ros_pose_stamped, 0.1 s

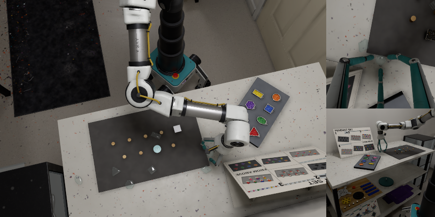R 571 -384 27, -8 -15 -99, -61 79 -7, 48, tips 0 -30 200, 27 15 200, -26 15 200. Base. Camera 544 -661 1242, -21 22 -95, 74 67 -1
pose: {position: {x: 0.5713, y: -0.3842, z: 0.0269}, orientation: {x: 0.320, y: -0.944, z: 0.059, w: 0.063}}
gripper: {position: 0.0481}
thumb: {thumb_x: 0.0000, thumb_y: -0.0302, thumb_z: 0.1996}
index: {index_x: 0.0267, index_y: 0.0154, index_z: 0.2000}
middle: {middle_x: -0.0263, middle_y: 0.0152, middle_z: 0.1998}
base: {forward: 0.0000, left: 0.0000, turn_left: 0.000}

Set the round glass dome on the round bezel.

pose: {position: {x: 0.5704, y: -0.3859, z: 0.0163}, orientation: {x: 0.320, y: -0.944, z: 0.062, w: 0.060}}
gripper: {position: 0.0483}
thumb: {thumb_x: 0.0000, thumb_y: -0.0301, thumb_z: 0.1995}
index: {index_x: 0.0269, index_y: 0.0157, index_z: 0.1999}
middle: {middle_x: -0.0264, middle_y: 0.0152, middle_z: 0.1998}
base: {forward: -0.0001, left: 0.0002, turn_left: 0.000}
